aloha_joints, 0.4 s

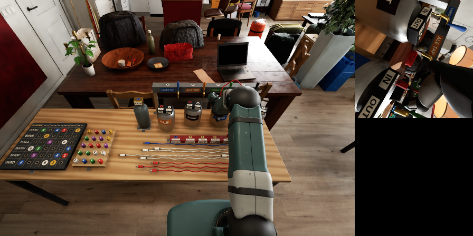R joints 7 62 85 -39 -76, 810 -116 240, 65 -66 -38, 72 70 0, 14, tips 17 26 106, 18 67 108, 7 43 74. Torso joints 801. Base. Camera 18 172 949, 65 -1 -76, -1 -100 0
[0.115, 1.081, 1.482, -0.686, -1.330, 0.15, 0.017, 0.026, 0.106, 0.018, 0.067, 0.108, 0.007, 0.043, 0.074, 0.801, 0.000, 0.000, 0.000]

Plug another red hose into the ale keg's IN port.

[0.106, 0.910, 1.806, -0.800, -1.177, 0.15, 0.017, 0.026, 0.106, 0.017, 0.068, 0.108, 0.007, 0.043, 0.074, 0.801, 0.000, 0.000, 0.000]
